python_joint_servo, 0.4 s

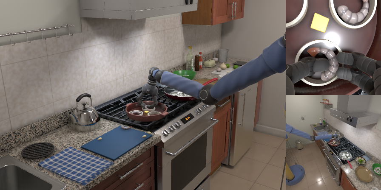R joints 38 34 52 50 5 -89 -43, 696 -1031 968, 26 -1 -97, 90 -36 24, 11, tips 0 -19 159, 15 14 160, -15 16 159. Torso joints 940. Base. Camera 868 1058 1780, -7 -94 -32, -100 8 -3
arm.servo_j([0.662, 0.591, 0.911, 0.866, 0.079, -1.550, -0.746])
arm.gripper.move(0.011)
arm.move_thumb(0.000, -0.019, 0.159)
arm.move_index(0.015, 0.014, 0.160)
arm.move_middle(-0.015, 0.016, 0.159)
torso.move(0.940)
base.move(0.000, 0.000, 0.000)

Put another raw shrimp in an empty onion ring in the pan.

arm.servo_j([0.661, 0.590, 0.912, 0.870, 0.078, -1.553, -0.747])
arm.gripper.move(0.009)
arm.move_thumb(0.000, -0.019, 0.158)
arm.move_index(0.015, 0.013, 0.160)
arm.move_middle(-0.015, 0.015, 0.159)
